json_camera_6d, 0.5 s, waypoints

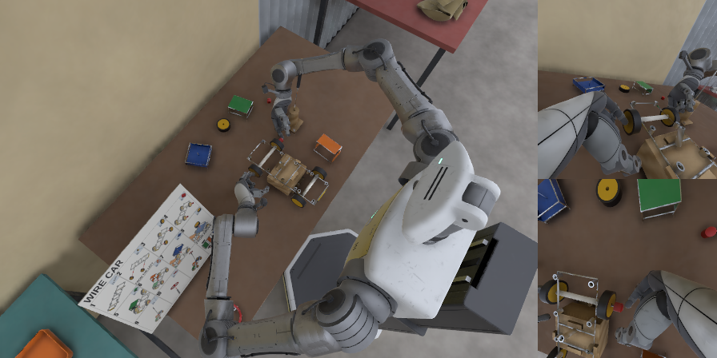R 61 -176 1294, 28 96 -1, -32 11 94, 24, tips 14 23 134, 17 79 135, 7 47 80, -11 43 71. L -36 8 1229, 53 -29 80, 73 64 -25, 39, tips 12 -13 134, 16 -89 135, 7 -47 80, -11 -43 72. Base. Camera 1204, 1 -38 -93
{"right": {"position": [0.061, -0.176, 1.294], "rotation": [-0.905, 0.264, -0.333, -0.316, 0.105, 0.943], "gripper": 0.024, "thumb": [0.014, 0.023, 0.134], "index": [0.017, 0.079, 0.135], "middle": [0.007, 0.047, 0.080], "ring": [-0.011, 0.043, 0.071]}, "left": {"position": [-0.036, 0.008, 1.229], "rotation": [0.439, -0.708, -0.553, 0.725, 0.643, -0.247], "gripper": 0.039, "thumb": [0.012, -0.013, 0.134], "index": [0.016, -0.089, 0.135], "middle": [0.007, -0.047, 0.080], "ring": [-0.011, -0.043, 0.072]}, "base": [0.000, 0.000, 0.000]}

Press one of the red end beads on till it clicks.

{"right": {"position": [0.061, -0.175, 1.281], "rotation": [-0.905, 0.266, -0.333, -0.315, 0.108, 0.943], "gripper": 0.023, "thumb": [0.015, 0.023, 0.134], "index": [0.017, 0.078, 0.135], "middle": [0.006, 0.047, 0.080], "ring": [-0.011, 0.043, 0.071]}, "left": {"position": [-0.034, 0.007, 1.230], "rotation": [0.440, -0.706, -0.555, 0.723, 0.645, -0.248], "gripper": 0.039, "thumb": [0.013, -0.013, 0.134], "index": [0.017, -0.088, 0.136], "middle": [0.007, -0.047, 0.080], "ring": [-0.011, -0.044, 0.071]}, "base": [0.000, 0.000, 0.000]}
